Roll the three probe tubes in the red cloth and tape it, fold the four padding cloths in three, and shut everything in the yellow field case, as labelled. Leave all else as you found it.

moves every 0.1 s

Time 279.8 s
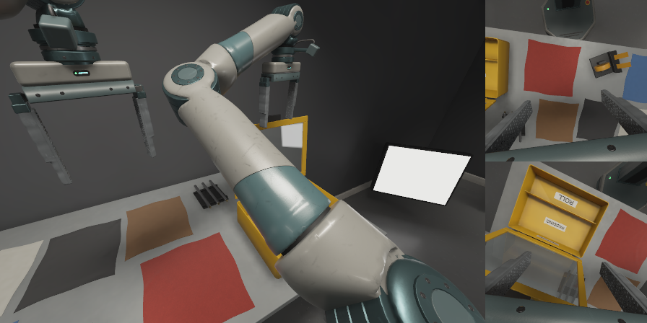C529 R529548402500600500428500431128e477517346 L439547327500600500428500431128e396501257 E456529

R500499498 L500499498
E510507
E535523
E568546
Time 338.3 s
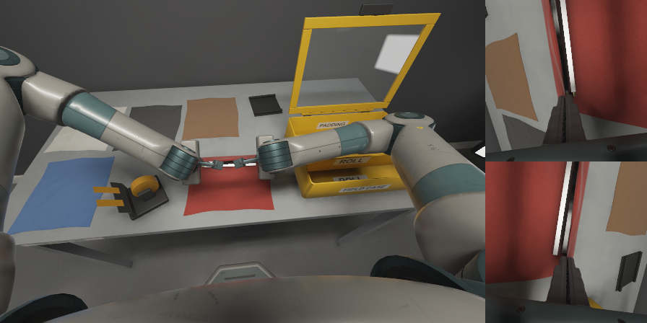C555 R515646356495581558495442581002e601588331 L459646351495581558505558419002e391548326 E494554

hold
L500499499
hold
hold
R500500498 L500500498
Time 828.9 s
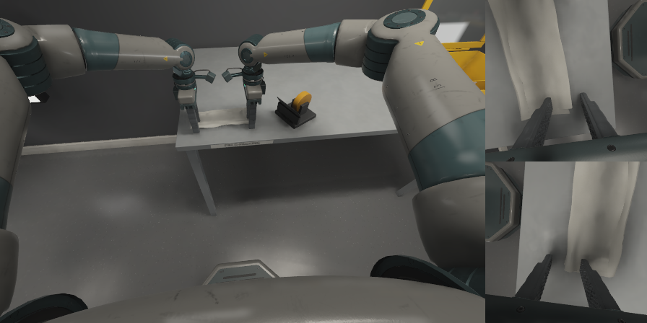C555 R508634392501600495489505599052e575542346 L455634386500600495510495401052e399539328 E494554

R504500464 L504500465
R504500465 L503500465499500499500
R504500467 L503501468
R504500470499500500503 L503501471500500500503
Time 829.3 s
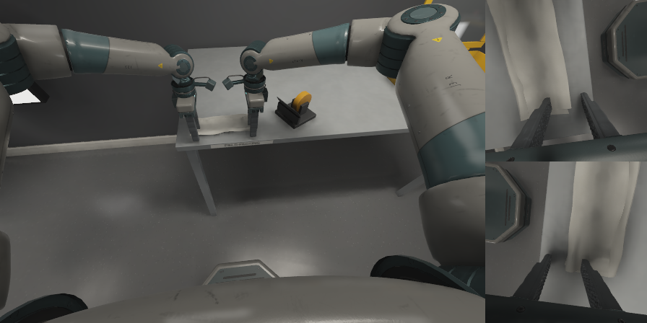C555 R509634380500600495490505599055e581540345 L456634375501600495510495401055e394537326 E494554

R503501476 L502501477499500500500
R502501483501500500500 L502501483500500500500e497496498
R502503490506500501500 L501502490506500501500
R501504495512500501500e508491497 L500504495512500501500
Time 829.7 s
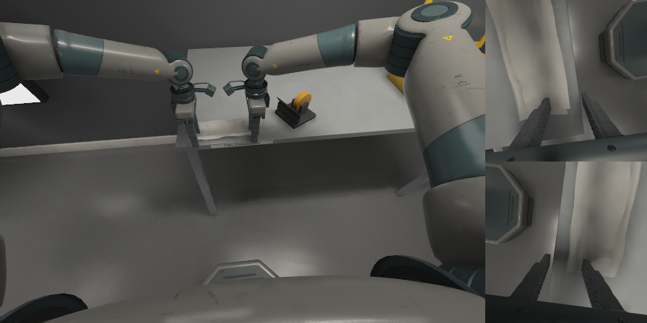C555 R510634374500600497490503599058e584539344 L456634369500600497510497401058e392535324 E494554

R501505497517500502500 L500505497517500502500
R501505497520500502500 L500505497520500502500
R501506497521500502500 L500506498521500502500
R500506498522500502500 L501506498522500502500
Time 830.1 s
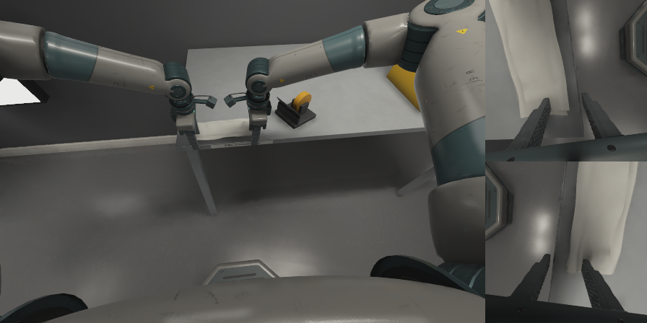C555 R510635374499599514490486599058e587536343 L456635369498599514510514401058e390531323 E494554

R500506498522500502500 L501506498522500502500
R500506497522500503500 L501506497522500502500
R500506496522500503500 L501506497522500502500
R500505496522500503500 L501505497522500502500e499518503
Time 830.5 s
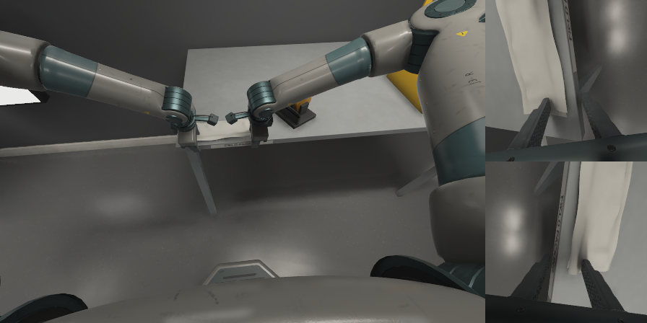C555 R510637374497592540491460591058e589537343 L456637369495592540509540409058e388533322 E494554

R500505496522500502500 L501505496522500502500e500523504
R500505496521500502500e494524504 L501505496522500502500e502527505
R500505496522500503500e492526504 L501505496522500502500e503531506
R500505495522500503500 L501504496522500502500e507534507
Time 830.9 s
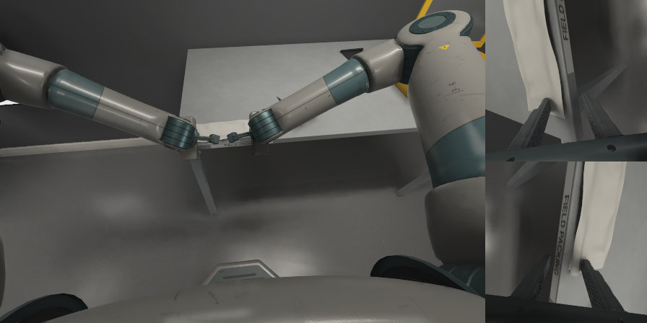C555 R510638373495580560492439579058e587544344 L456638368494579560507561421058e388540324 E494554

R500504495522500503500 L501504495522500502500e508537507
R500504494521500502494 L501504495521500502494
R500502494515500502500 L502502495515500501500
R500501494509500501493 L501499495509500500488
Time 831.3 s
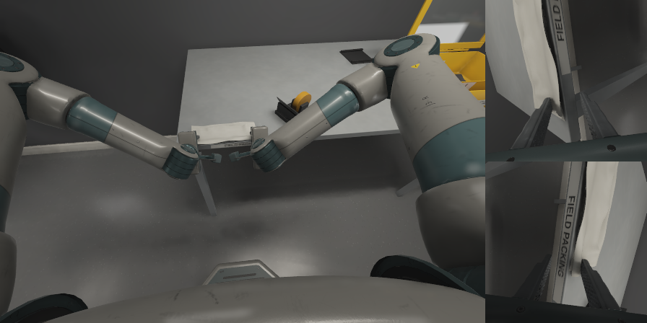C555 R510640372493564577494423563053e584553345 L456640367493564577506577436053e391551326 E494554

R500499495 L501499495
R501500495500500500494 L500500496500500500494
R501499496 L500499496
R501499496498500500493 L500499496499500500493
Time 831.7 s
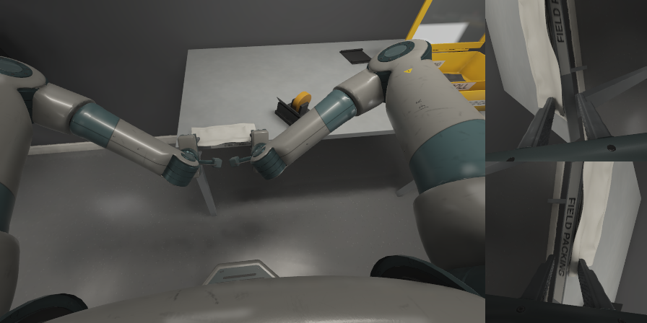C555 R510639371492560579494420560042e583555345 L457639366493561579506579439042e391552326 E494554

R501498496 L500498496
R501500496498500499493 L499500496499500500494
R501499496 L499499496
R501500495499500499494 L499499496498500500493
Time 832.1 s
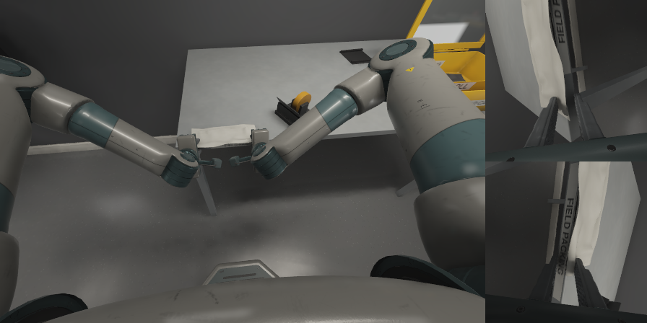C555 R510637371492561579494420560030e583554345 L457637365493560579506580440031e391552326 E494554

R501499495 L500498496e501496501
R501500495498500500493 L500500496498500500494e501497501
R501499496 L500499496e503497500
R502500496498500500493 L500499495499500500493
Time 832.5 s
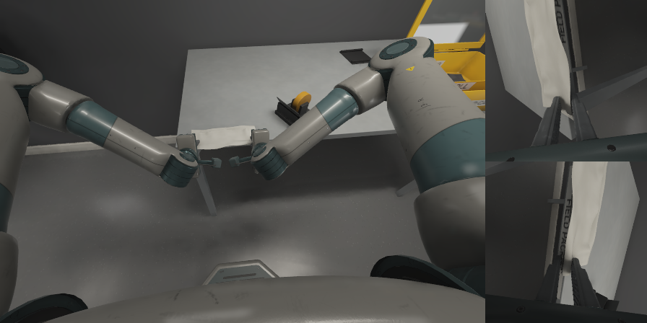C555 R510636370492560579494420560019e583554345 L457636365493561579506579440020e391551326 E494554

R501499496
R501500496499500499495 L500500496499500500494
R501499496 L500499497
R501499495498500499495 L500500496
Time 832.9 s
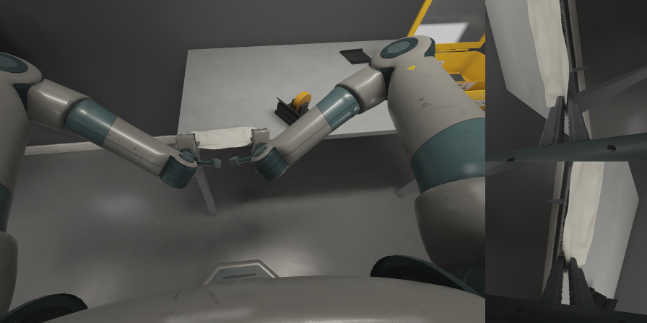C555 R510635369492560579494420560010e583553345 L457635364493560580506580440008e391550326 E494554

R501499496498500500495 L500499496
R501500496
R501501497
L499500498
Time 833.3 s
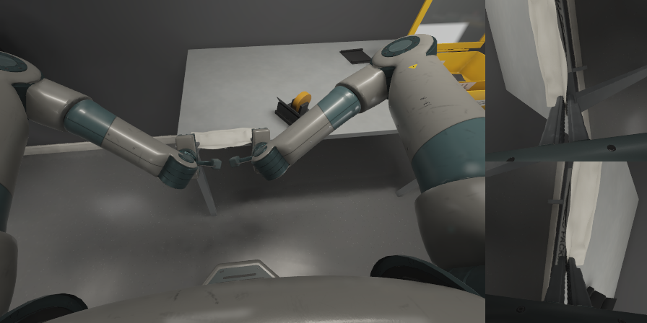C555 R510634368492561579494421560005e583553345 L457635363493561579506579439007e391550326 E494554

hold
hold
R501502498499500499490
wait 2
R501502499
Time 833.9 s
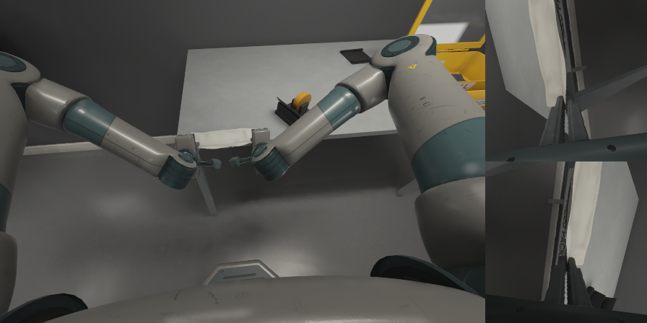C555 R510634368492561579494420560005e583553345 L457635362493561579506579439007e391550326 E494554

hold
hold
L500500500499499500495
hold
